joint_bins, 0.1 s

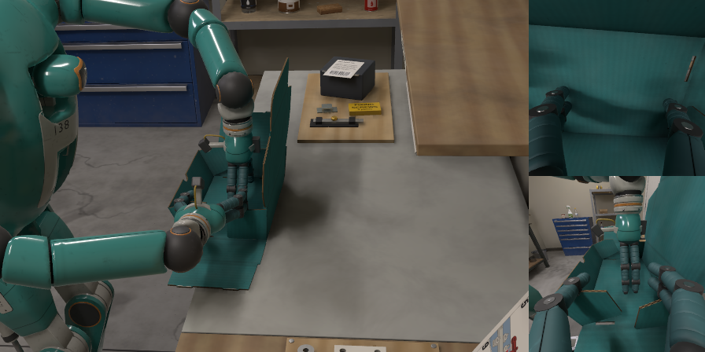R joints 37 52 -32 84 140 -62 -5, 466 -137 887, 4 98 -17, 100 -4 2, 83, tips 0 -47 149, 12 52 149, -12 53 149. L joints 91 25 -83 74 84 -76 -24, 500 -8 816, 1 -1 -100, 3 100 -1, 126, tips 0 75 145, 12 -74 147, -12 -73 146. Torso joints 465. Base. Camera 742 -1320 1602, -13 86 -49, 99 12 -6

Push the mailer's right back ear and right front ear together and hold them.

128 129 127 129 127 129 130 116 128 130 128 128 125 128 128 126 128 128 128 128 128 128 128 128 236 128 128 128 128 128 128 128 128 128 128 128 128 128
